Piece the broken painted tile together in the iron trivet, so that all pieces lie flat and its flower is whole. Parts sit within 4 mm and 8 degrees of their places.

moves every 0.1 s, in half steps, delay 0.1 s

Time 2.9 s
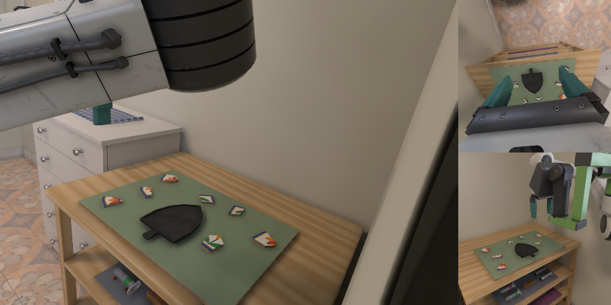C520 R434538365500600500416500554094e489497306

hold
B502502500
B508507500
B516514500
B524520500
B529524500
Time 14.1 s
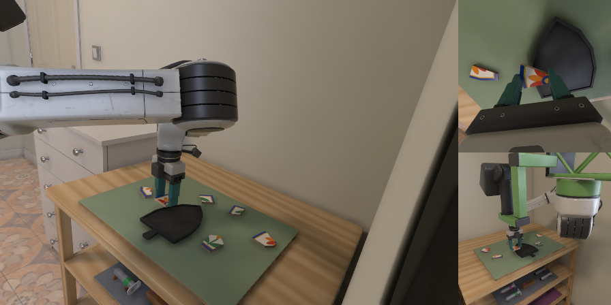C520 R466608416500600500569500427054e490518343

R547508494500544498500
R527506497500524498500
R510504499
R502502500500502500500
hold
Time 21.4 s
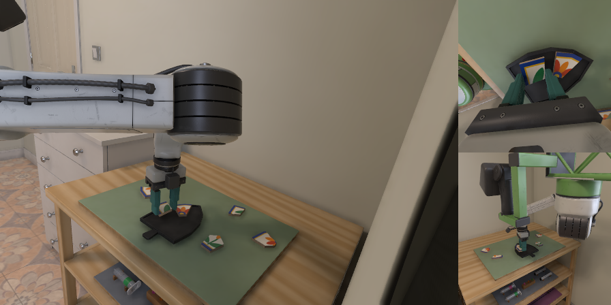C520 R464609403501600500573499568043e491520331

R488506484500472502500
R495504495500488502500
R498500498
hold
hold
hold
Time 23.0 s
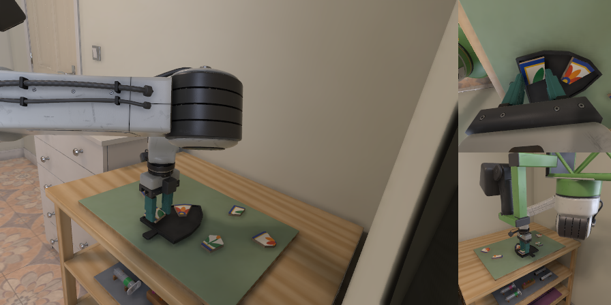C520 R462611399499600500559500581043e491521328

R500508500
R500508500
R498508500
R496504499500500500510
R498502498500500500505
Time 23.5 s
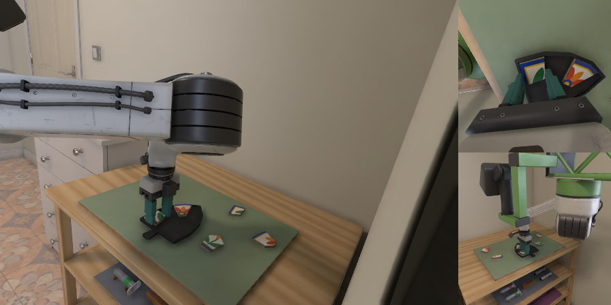C520 R462613399499600501559500581043e492522329

hold
hold
hold
hold
hold
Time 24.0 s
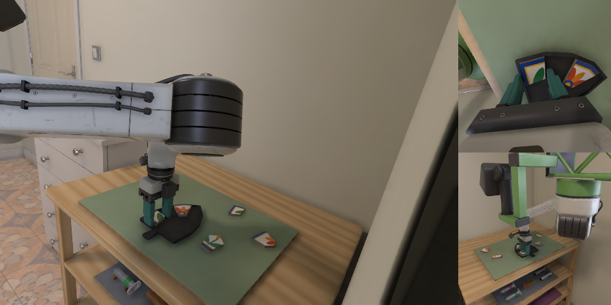C520 R462614399499600501559500581048e492522329

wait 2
R498490500
R498482502
R498474504
R497472510500496500528
R486474528500484498500
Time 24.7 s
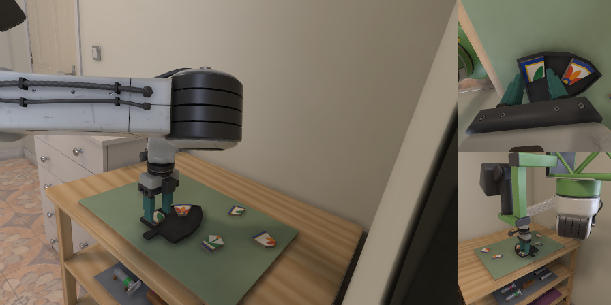C520 R462610400499600501559500581048e491521328

R473482551500472498500
R458490577500460500500
R449496594500452500500
R444504604500448500500
R446510602500448498500
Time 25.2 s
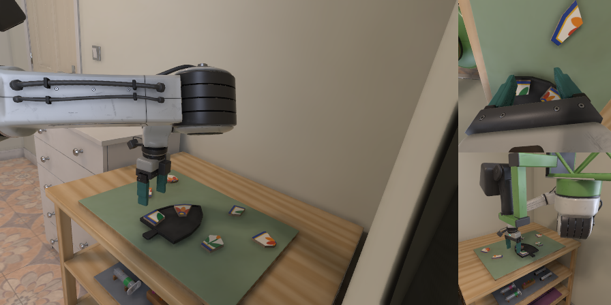C520 R452607418499600500529500596076e490520345

R452514593500454498500
R460514577500460498500
R473512551500474500500
R484510526500486500500
R495504509
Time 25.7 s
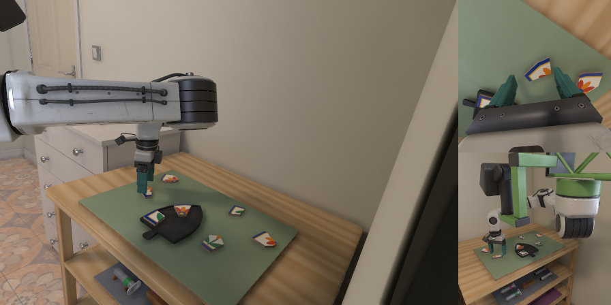C520 R442610437500600499496501600076e482526369

R499500504
hold
hold
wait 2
R500506500
R500512500
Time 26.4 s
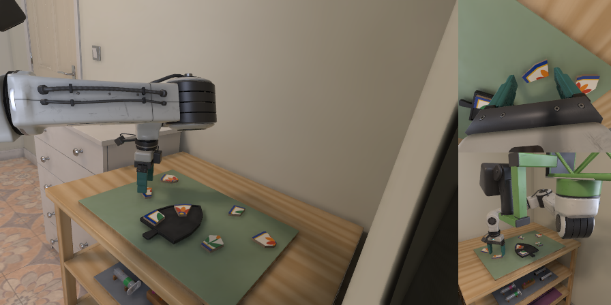C520 R442611438500600500494500600076e481526371

R500518498
R500520498
R498520500
R498516502502498500481
R500508500
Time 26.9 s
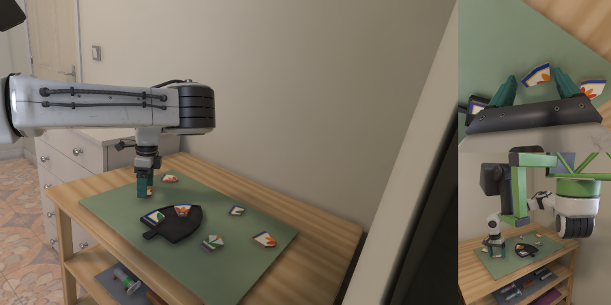C520 R442616438500600500494500600076e481529371

R500504498500500500500
hold
R500500500
hold
hold
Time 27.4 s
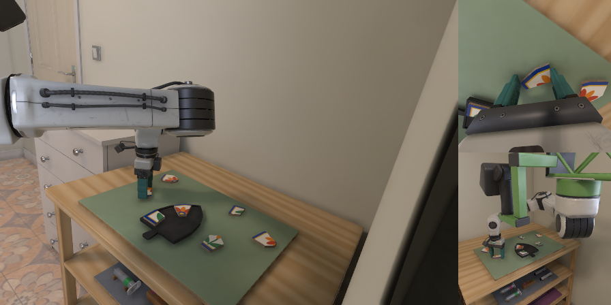C520 R442617438500600500494500600062e481530371

hold
R500490500
R502482498500504500500
R509470495500518500500
R515464492500536500500
R524466487500558500500
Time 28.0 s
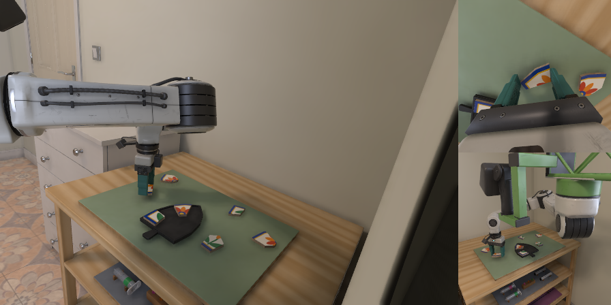C520 R443612437500600500503500600062e482528370

R535474482500576500500
R541486479500588500500
R539494477500592500500
R541498477500594500500
R543500479500594500500
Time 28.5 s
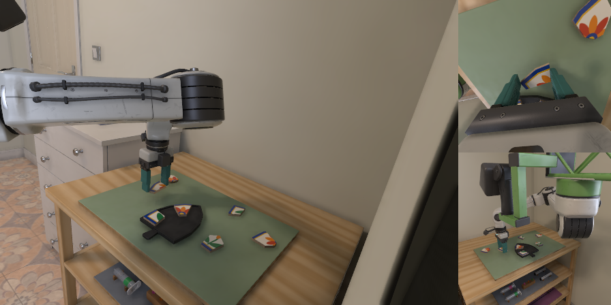C520 R452608433500600500569500572062e485523362

R541500479502594500500
R541500479502594500500
R541498477500594500500e510500467
R541500477500594500500
R541500477500594500500
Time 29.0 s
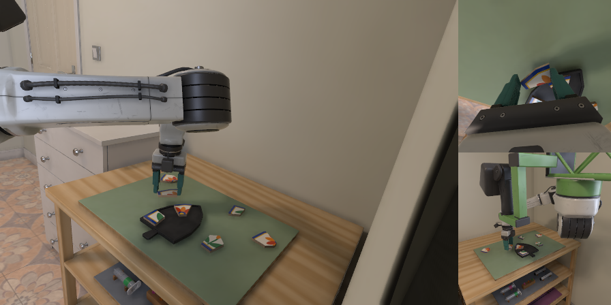C520 R463608427500600500600500495062e488522354

R541498479500594500500
R541498479500594500500
R541500479500594500500
R543500477500594500500
R541498477500594500500
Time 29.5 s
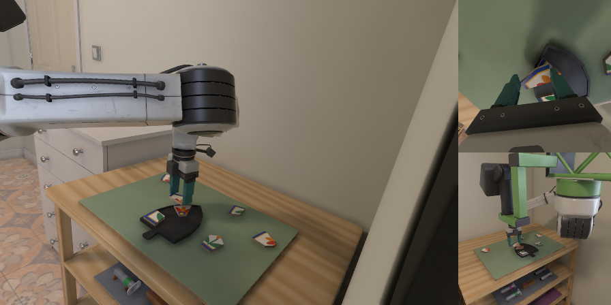C520 R474608421500600500561500421062e490520346

R541500477500594500500
R541504479500592500500
R537506481500584500500
R530508486500570500500
R522508489500548500500
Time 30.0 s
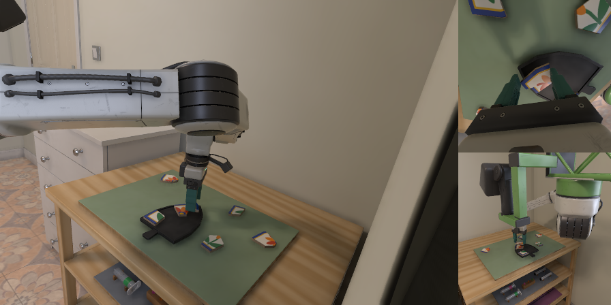C520 R485609416500600500485500401062e490519340

R511506493500526500500
hold
R500500500500502500500
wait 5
R498500498
R498502498
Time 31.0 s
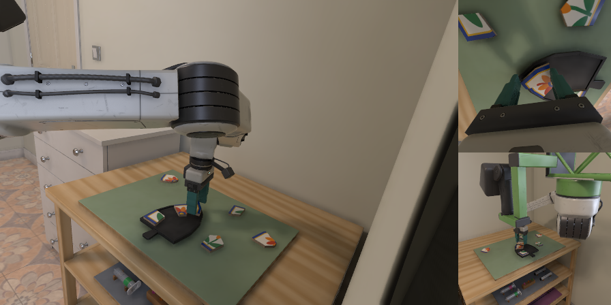C520 R487610415500600500468500405062e491519339

R500504498
R500506498
R500508498
R500510500
R500510502
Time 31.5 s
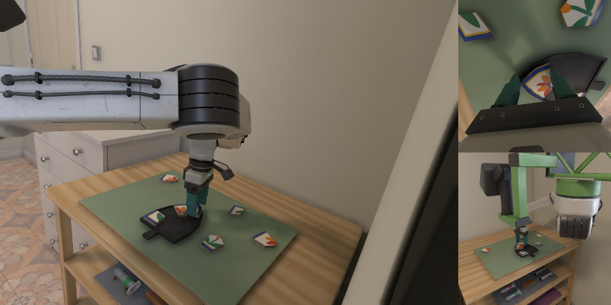C520 R487612414500600500468500405062e491520338

R500508502
R500506500
R500504502502500502510
R500502502502500502506
R502500500500500500500
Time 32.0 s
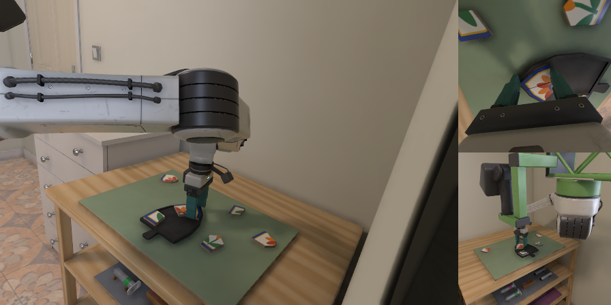C520 R487614415499600500468500405062e491521339

hold
R500500500
hold
hold
hold
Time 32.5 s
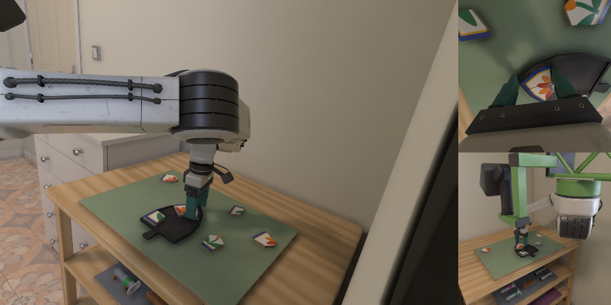C520 R487614415499600500468500405068e491521339

R500492500
R500484500
R502474498500498500500
R509470495500494500504
R530472488500482500500
R553480479500468500500
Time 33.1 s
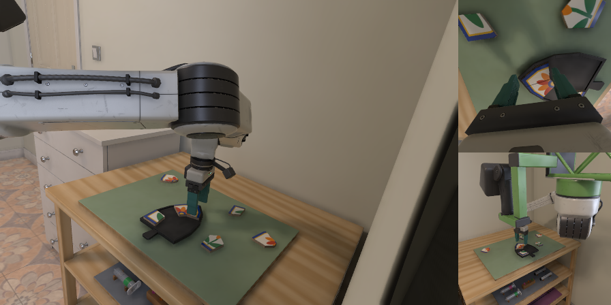C520 R488609414499600500470500405068e491519338

R579490466500454500500
R594498460500442500500
R604500457500436498500
R606500457500436498500
R607504455500436498500
